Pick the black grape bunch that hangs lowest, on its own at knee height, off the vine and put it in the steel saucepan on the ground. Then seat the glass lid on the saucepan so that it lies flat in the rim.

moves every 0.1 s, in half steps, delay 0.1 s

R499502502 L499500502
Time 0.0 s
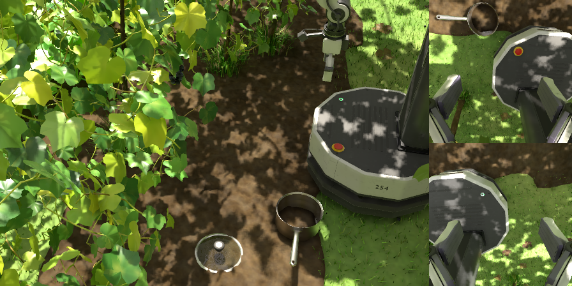C542 R620734718500600499525501597096e577615731 L593735594500600501517499599096e550615602

R502502501 L502500501
R504504498500500500500e499506495 L504506498e499508495
R503512499e501512498 L503514499500500500500e499514497
R502520501e500520500 L502520501e500520500
R502526501e500526500 L502524501e500526500
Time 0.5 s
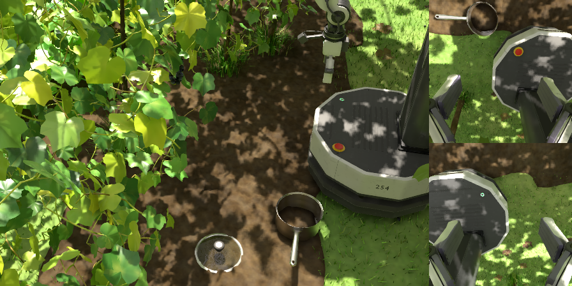C542 R620736718500600499525501597096e578617730 L594736595501600501517499599096e550617601

R502534501e500534500 L502532501e500534500
R501540503e501540498 L501540503e500540500
R501544503e499544497 L499544502e500544500
R502548501e498550496 L502548501e498550499
R502546501e498546496 L502544501e499546497
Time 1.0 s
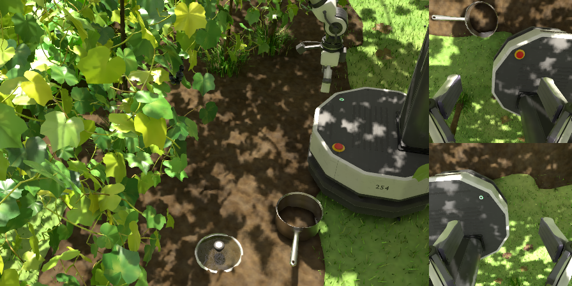C542 R620745718500600499525501597096e578626731 L593745595501600501517499599096e550626602

R501544503e499542497 L502542501e499542497
R501542503e499542497 L502542501e499542497
R502538501e499536497 L502536501e499538497
R500538500e499536495 L501536503e499536497
R502540501e499538495 L501538503e499540497
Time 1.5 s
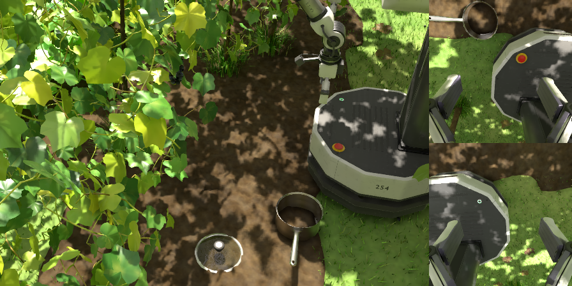C542 R620757718500600499525501597096e578638731 L593757595500600501517499599096e550637602

R501540503e499540497 L499540502e500540496
R501540503e499538497 L500538500e499540495
R500536500e499534495 L502534501e500536496
R500540500e499538495 L502540501e499540497
R502544501e500544496 L502544501e499546497
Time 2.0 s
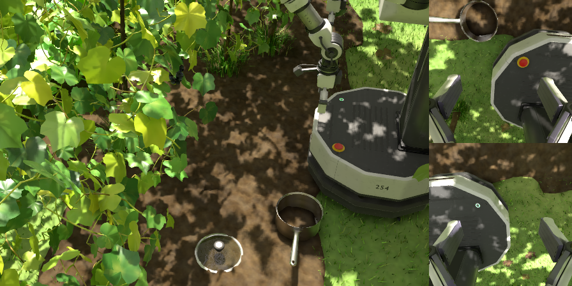C542 R620766718500600499525501597096e578647731 L593766595500600501517499599096e550647602

R501544503e499544497 L499544502e500544496
R501544503e499542497 L499542502e500542496
R499544502e499544495 L500544500e500544496
R500542500e499540495 L502540501e500542496
R502544501e499542495 L502542501e499544497
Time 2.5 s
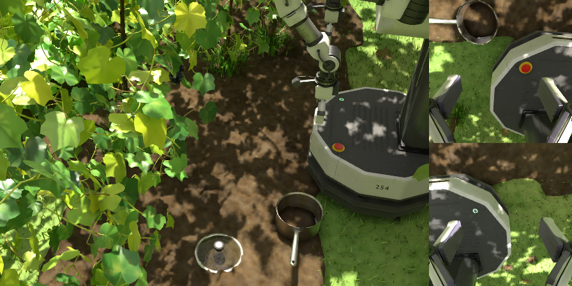C542 R620779718500600499525501597096e578659731 L593779595500600500517499599096e550658602

R502544501e499542497 L502542501e499544497
R501544503e499542497 L499544502e499544497
R499542502e500540496 L499542502e499542497
R500546500e499544495 L500544500e499546497
R500542500e499542495 L502540501e500542496
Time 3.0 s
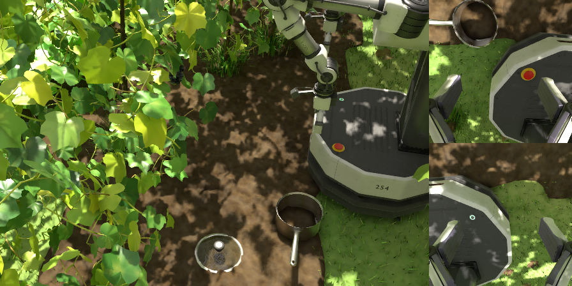C542 R620790718500600499525501597096e578670731 L593790595500600501517499599096e550669602

R502538501e499538497 L502538501e500540496
R502542501e499542497 L502542501e499544497
R501542503e499540497 L500540500e500540496
R499542502e500542496 L499542502e499542497
R500540500e499540495 L499540502e499540497
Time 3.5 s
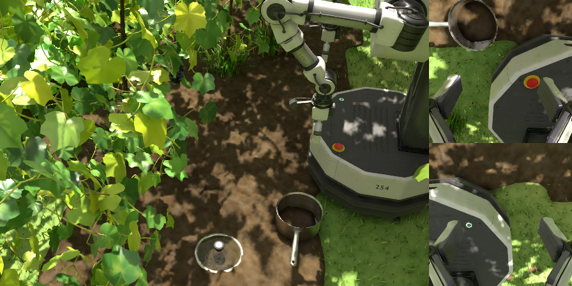C542 R620800718500600499525501597096e578681731 L593800595500600501517499599096e550680602

R500538500e499538495 L500538500e499538497
R502536501e499536497 L502534501e500536496
R502540501e499538497 L502538501e499540497
R501544503e499542497 L502542501e499544497
R499540502e499538497 L500540500e499540497
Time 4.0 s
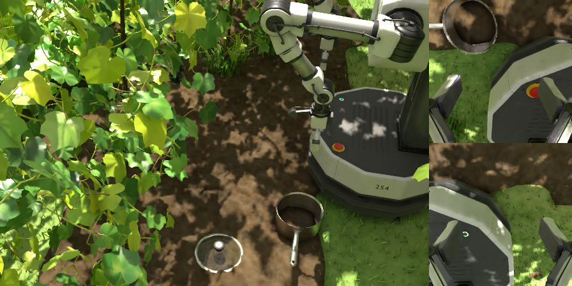C542 R620810718500600499525501597096e578690731 L593810595500600501517499599096e550690602

R500536500e500534496 L500534500e499536497
R500534500e499534495 L499534502e502534497
R502540501e499538497 L502538501e499540497
R502542501e499540497 L500540500e499542497
R500540500e499538497 L500538500e499540497
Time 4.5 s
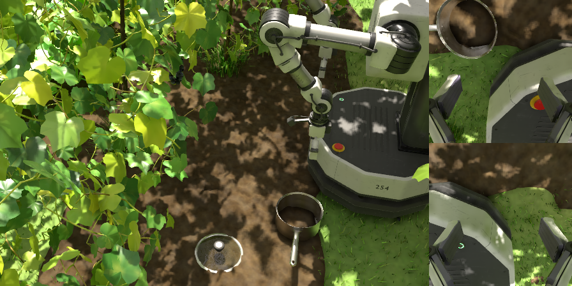C542 R620819718500600499525501597096e578700731 L593819595500600501517499599096e550700602

R499536502e500536496 L499538502e499538497
R499536502e499534497 L501536503e499538497
R500534500e499534497 L502532501e499534497
R502534501e499534497 L500532500e502534497
R502530501e501530498 L500530500e500530496
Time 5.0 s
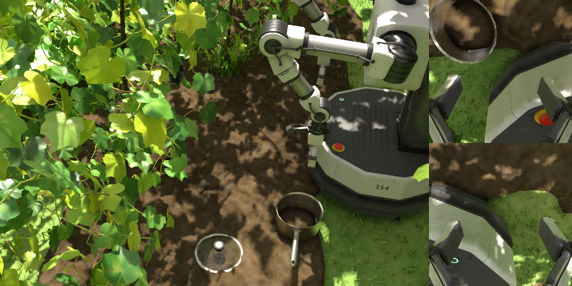C542 R620829718500600499525501597096e578710731 L593829595500600501517499599096e550709602

R500526500e502524497 L500526500e502526497
R500520500 L500518500
R500512500e499510497 L500510500e502512497
hold
hold
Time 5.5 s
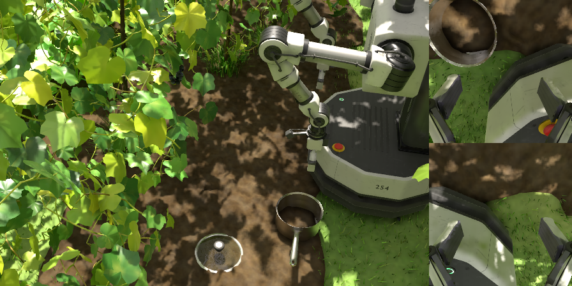C542 R620834718500600499525501597096e578715731 L593834595500600501517499599096e550715601

hold
hold
hold
L484498504500500507476
L464496509501502514500
L441490514501504522500
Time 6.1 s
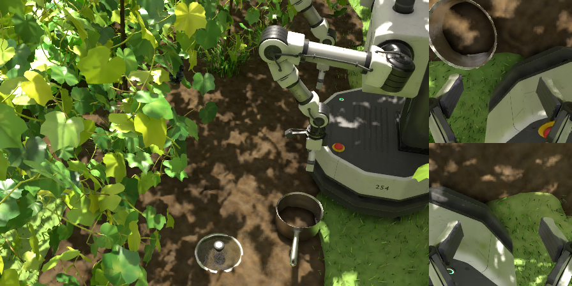C542 R620834718500600499525501597096e578715731 L591834595497600501517500598086e550715602

L423484517501506529500
L406476521502506536500
L398470523502506540500
L396462527502506540500
L396456527502506540500
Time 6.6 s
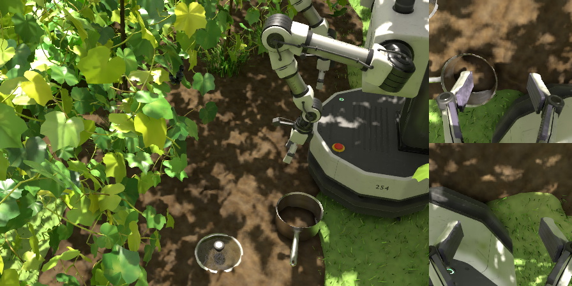C542 R620834718500600499525501597096e578715730 L570829600470595503522504598072e553707606

L400452527502506540500
L402448528502506540500
L403440531501506542500
L407434531501508542500
L412430531503508541500
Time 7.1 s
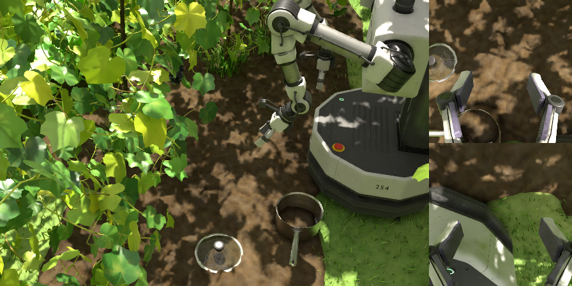C542 R620834718500600499525501597096e578715730 L544815608439579507525510596072e557698612

L413426532503506541500
L418422533502506540500
L421418535502506540500
L424414534502506540500
L428414534502506540500
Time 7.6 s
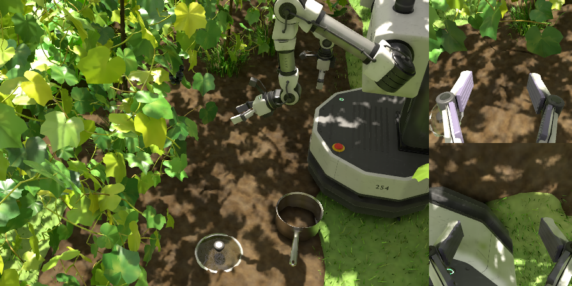C542 R620834718500600499525501597096e578715730 L522795616416553513525517595072e563689617

L432408536502506540500
L435410536501506538500
L435408538501506538500
L436412537502506536500
L441418532502504532500
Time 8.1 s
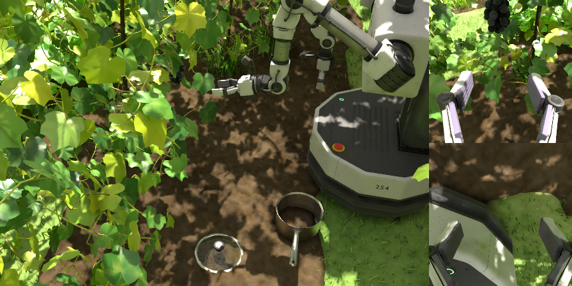C542 R620834718500600499525501597096e578715730 L505772626404522518524524594072e568683621

L444430527501502526500
L449446523500502519500
L457464518501502514500
L465480512
L474490508
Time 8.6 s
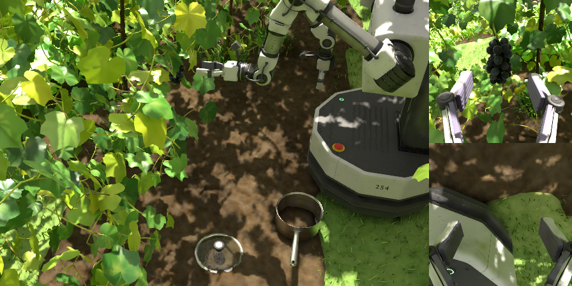C542 R620834718500600499525501597096e578715730 L491757632402504520521527594072e569681621

L486496503499500502500
hold
hold
hold
L489500503
L474502505500502500500
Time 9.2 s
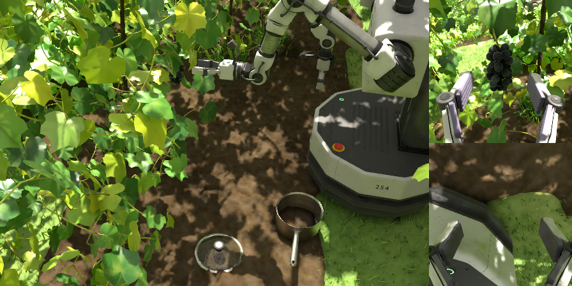C542 R620834718500600499525501597096e578715730 L489757632402503520520528594072e568681620

L455504508
L444504511500502500500
L443502513500502500500
L447502511
L457502509
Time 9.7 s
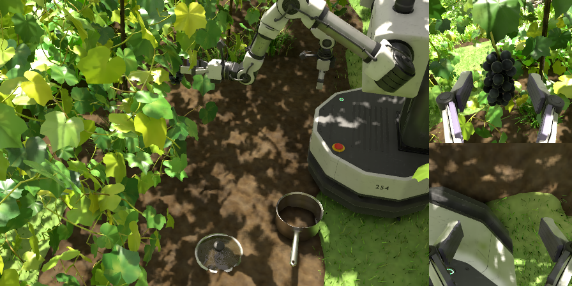C542 R620834718500600499525501597096e578715730 L479757634402503522522528594072e564686617

L464500509
L474500508
L481500505
hold
L497498501
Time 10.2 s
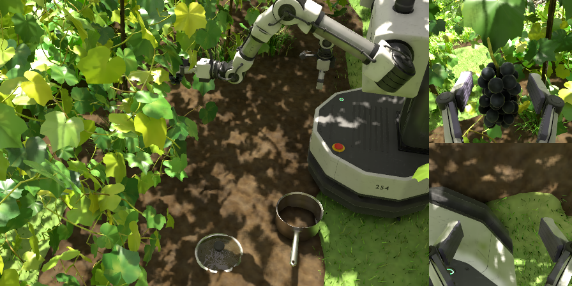C542 R620834718500600499525501597096e578715730 L468758636402503522522528594072e562690615

hold
hold
L502500501
L502500501500500500464
hold
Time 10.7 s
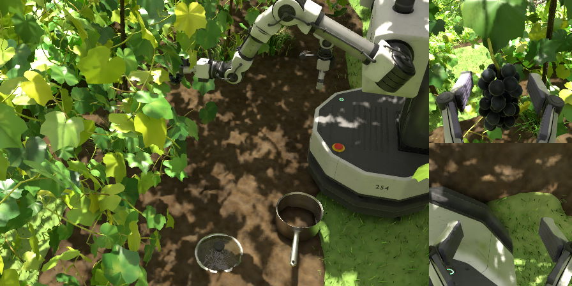C542 R620834718500600499525501597096e578715730 L468758636403503522522527594072e562690615

hold
hold
hold
hold
L501498503500500500494
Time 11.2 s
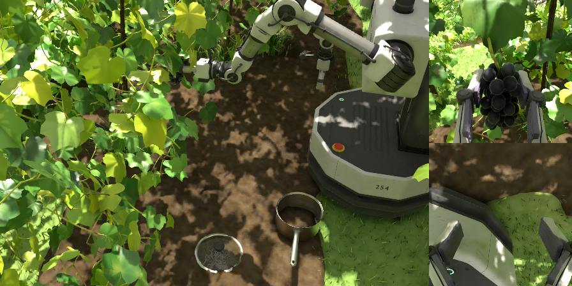C542 R620834718500600499525501597096e578715730 L468758636403503522522527594041e562690615

hold
hold
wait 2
L500506500
L500512500
L500520500
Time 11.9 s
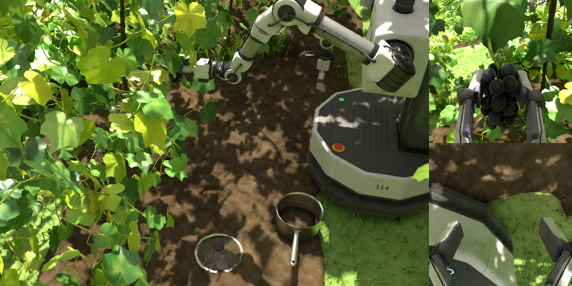C542 R620834718500600499525501597096e578715730 L468758636403503522522527594040e561690615

L501526498
L503534495
L508520495
L528522491
L551528484499500497500
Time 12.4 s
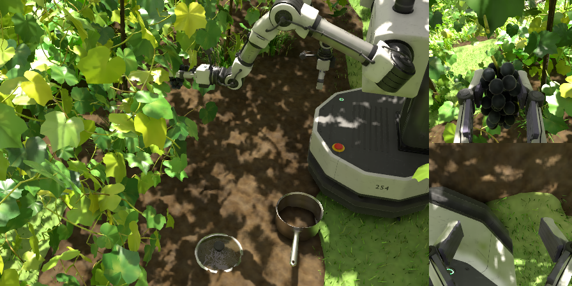C542 R620834718500600499525501597096e578715730 L469764636403503522522527594040e560694615

L575534475500498488500
L588538469501496482500
L594544463501494475500
L593550460500492472500
L593554457502490469500
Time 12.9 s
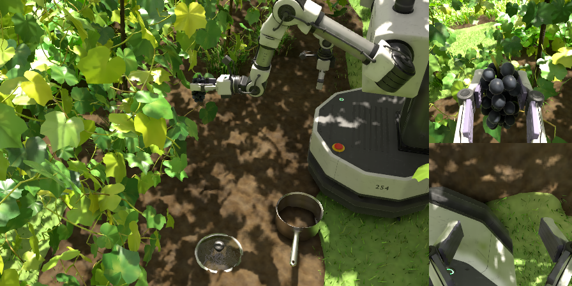C542 R620834718500600499525501597096e578715730 L487773629403515520523524594040e562690616

L591558456502490466500
L588560454501490463500
L588564454501490463500
L585566455502488462500
L582566456500488461500
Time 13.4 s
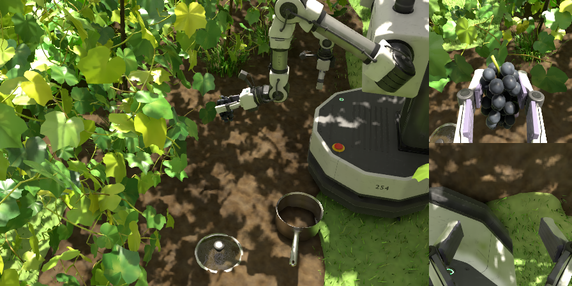C542 R620834718500600499525501597096e578715730 L510788617410542513521517596040e562687614

L578566455501488459500
L576568454501490459500
L576568454503490460500
L573568455502490462500
L570570456500488461500
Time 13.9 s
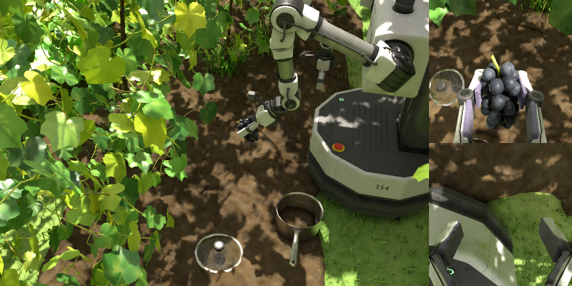C542 R620834718500600499525501597096e578715730 L530805605429570506517509598040e558690605

L568570457500488461500
L570572456501490459500
L570574456502490462500
L570576453500490461500
L570576453500488461500
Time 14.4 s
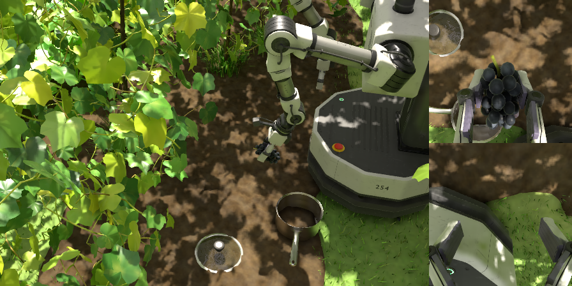C542 R620834718500600499525501597096e578715731 L549826592459591501509503600040e553699589

L570576453502490462500
L570578453501490463500
L570580453500490465500
L566576455500492469500
L560568459499494474500
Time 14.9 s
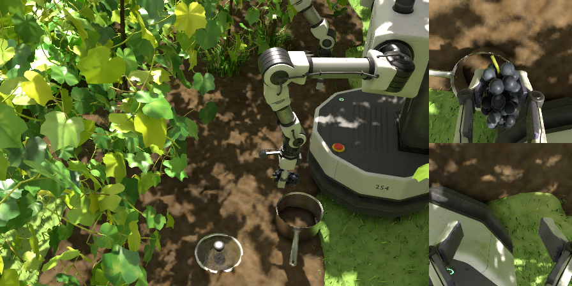C542 R620834718500600499525501597096e578715731 L565845581488599500501500600040e550716572

L554560464499494478500
L545550471500494484500
L537540478501496487500
L526528483501498491500
L518518490499498495500
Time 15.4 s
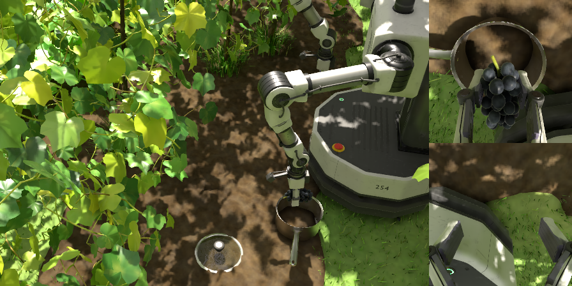C542 R620834718500600499525501597096e578715731 L579861572507600500496500600040e550732565

L510508494
hold
hold
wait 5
L502512504501500498500
L504532505
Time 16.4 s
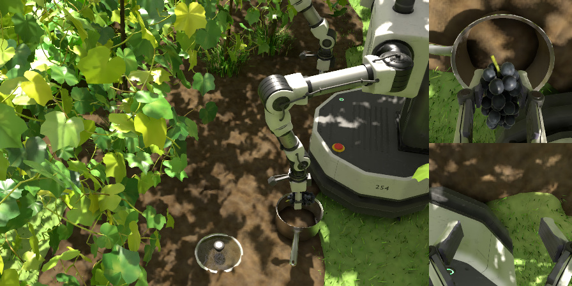C542 R620834718500600499525501597096e578715731 L580863571508600500495501600040e551735564

L506556506
L504572505
L503578502
L502578501
L500568500
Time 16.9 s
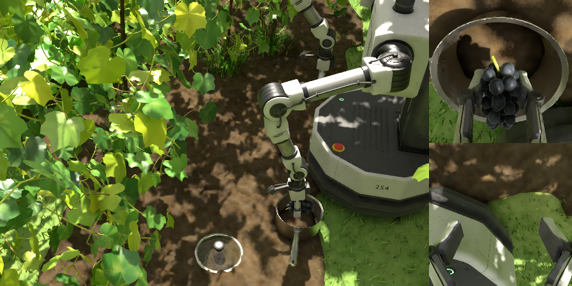C542 R620834718500600499525501597096e578715731 L581875572510600500495500600040e551749572

L500556500
L500540500
L500530500
L501520498
L500516500
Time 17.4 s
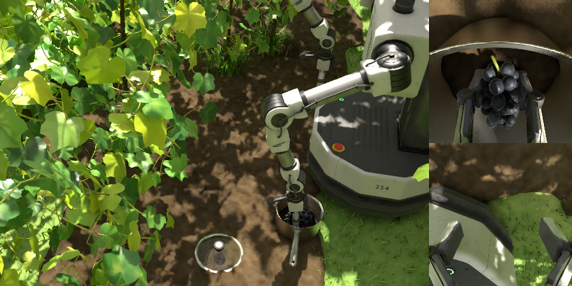C542 R620834718500600499525501597096e578715731 L581891572509600500495500600040e555762576

L502510501
hold
L500498500
hold
hold
L500498500500500500528
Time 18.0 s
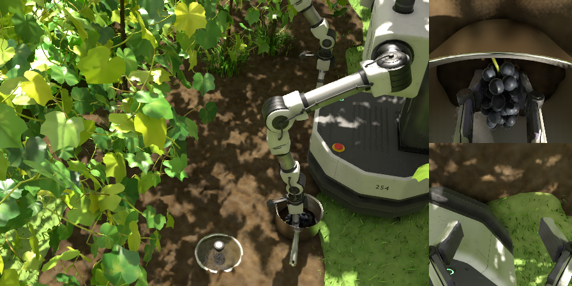C542 R620834718500600499525501597096e578715731 L582894572509600500495500600040e556765577

hold
hold
hold
hold
hold
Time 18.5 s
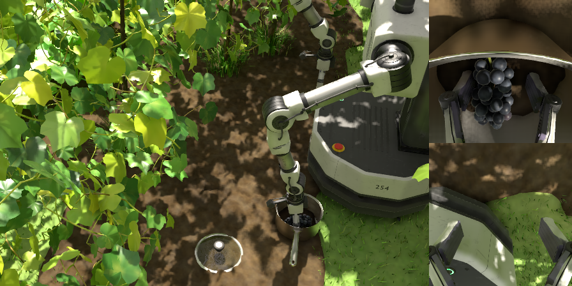C542 R620834718500600499525501597096e578715731 L582894572509600500495500600068e556764577

L500490500
L500474500
L500450500
L498426499
L489410496500498500500
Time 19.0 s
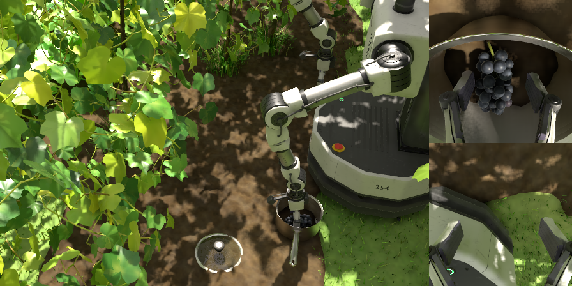C542 R620834718500600499525501597096e578715731 L582889572509600500495500600068e554760575

L476400490499498502500
L454408480498494508500
L431426468494486518500
L411446459490480524500
L403464456488478528500
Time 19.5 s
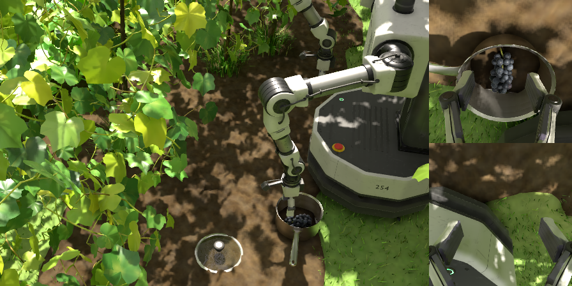C542 R620834718500600499525501597096e578715731 L570865567500600499488501599068e551737563

L403480456489478531500
L404490457489478531500
L406498458489476531500
L406504458488476532500
L407512456488478532500
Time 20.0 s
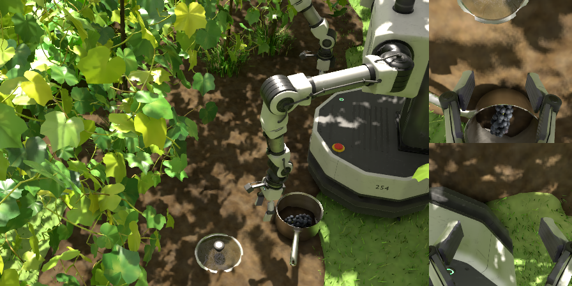C542 R620834718500600499525501597096e578715731 L548861557479597489470504595068e552731558

L407516456490478533500
L412522457491478532500
L419524461491480527500
L432528466492484521500
L446528473493490516500
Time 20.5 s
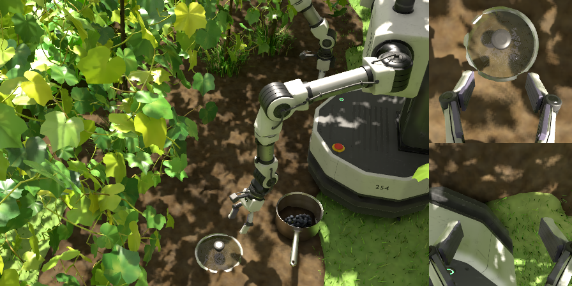C542 R620834718500600499525501597096e578715731 L523867546457587474450501587068e552740563

L460526481496494511500
L475520487498494508500
L486514492499496506500
hold
hold
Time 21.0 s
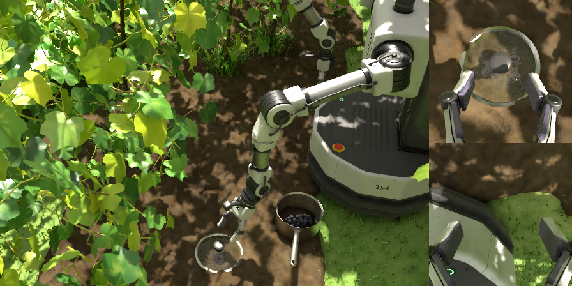C542 R620834718500600499525501597096e578715731 L516873542452582469445500584068e553750566

hold
hold
L495512497
L487526495
L481540489
L478544487497500501500
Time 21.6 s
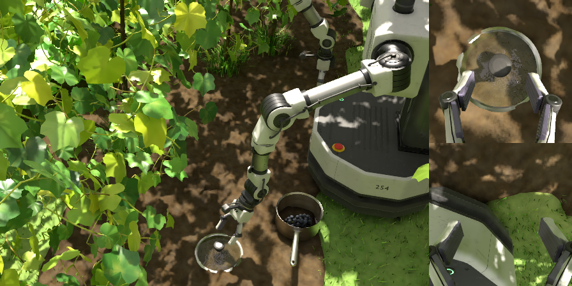C542 R620834718500600499525501597096e578715731 L514876541452582469445499584068e553754566

L478540487
L481532489
L485524491500502500500
L490518494
L493508496
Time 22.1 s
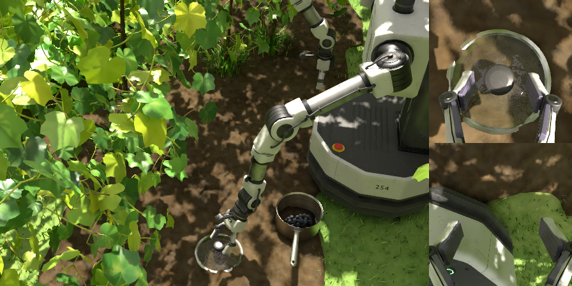C542 R620834718500600499525501597096e578715731 L509886538452582469446500584068e558766568

hold
hold
hold
L500498500500500500460
L500498500500500500460
L500498500500500500460
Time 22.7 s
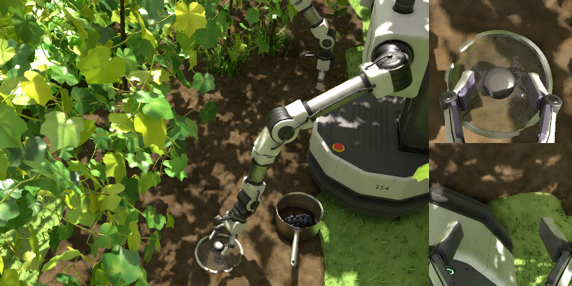C542 R620834718500600499525501597096e578715731 L508886537452582469446500584065e559768568

L500498500500500500460
L499498502500500500460
hold
L502490501
L503474502
L510452503
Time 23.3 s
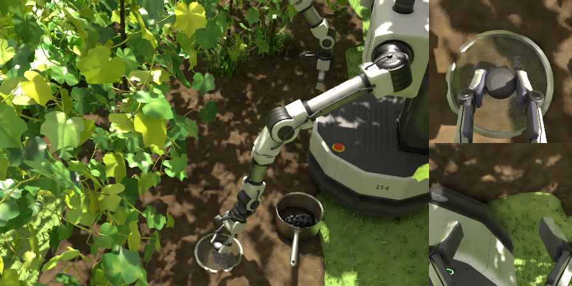C542 R620834718500600499525501597096e578715731 L508886538452582469446500584040e558768568

L520430510
L538418518
L558418528
L575426535
L583436540
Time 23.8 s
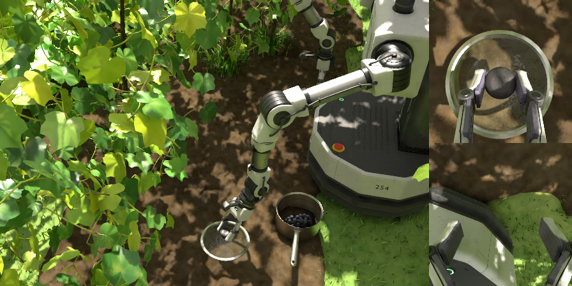C542 R620834718500600499525501597096e578715731 L516870541452582469446500584040e552747564

L590448544
L595458545
L599466545
L600472548
L601480549500498500500
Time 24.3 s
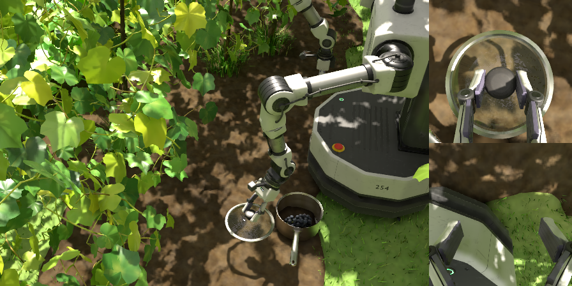C542 R620834718500600499525501597096e578715731 L536858550452582469446500584040e551735565

L602486547
L602492547500500500500
L601498546
L593502544
L583506540
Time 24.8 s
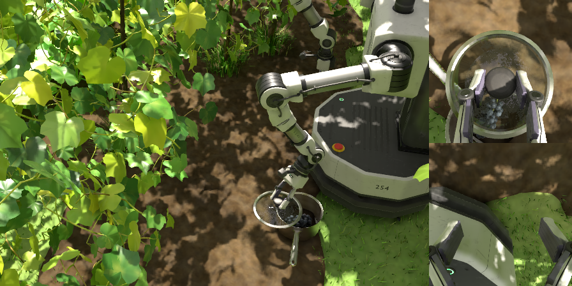C542 R620834718500600499525501597096e578715731 L565854563452582469446500584040e549743579

L572510536
L558512528
L544512519
L531508514
L520506510
